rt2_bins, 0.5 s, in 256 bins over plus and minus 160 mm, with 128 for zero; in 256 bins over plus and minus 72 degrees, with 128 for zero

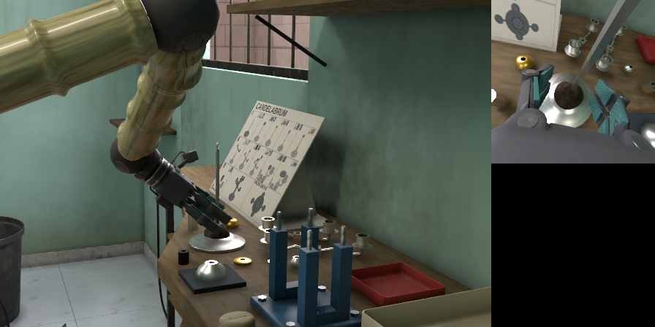R 752 56 882, 75 -17 -64, -22 -98 0, 75. Camera 282 -1122 1259, 41 89 -20, 91 -41 1

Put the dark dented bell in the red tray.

0 135 127 122 128 128 128 85
